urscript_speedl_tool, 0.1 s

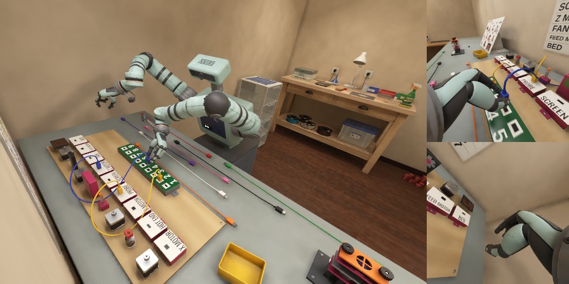R -473 383 869, -37 90 21, -89 -27 -38, 18, tips 12 18 104, 13 61 105, 5 36 62. L -196 480 623, -46 73 -50, -71 3 70, 5, tips 16 -25 105, 14 -48 105, 6 -38 53. Base. Camera 565, 6 51 86, 99 -12 0

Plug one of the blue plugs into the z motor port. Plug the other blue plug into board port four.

speedl(in_tool([0.000, 0.000, 0.000, 0.00, 0.00, 0.00]), a=5) # right
rq_move(200) # right
set_thumb([0.000, 0.000, 0.000]) # right
set_index([0.000, 0.000, 0.000]) # right
set_middle([0.000, 0.000, 0.000]) # right
speedl(in_tool([-0.020, 0.001, 0.022, 0.05, 0.06, 0.04]), a=5) # left
rq_move(255) # left
set_thumb([-0.019, -0.001, 0.000]) # left
set_index([0.000, 0.000, 0.000]) # left
set_middle([0.000, 0.000, 0.000]) # left
set_base([0.000, 0.000, 0.00])
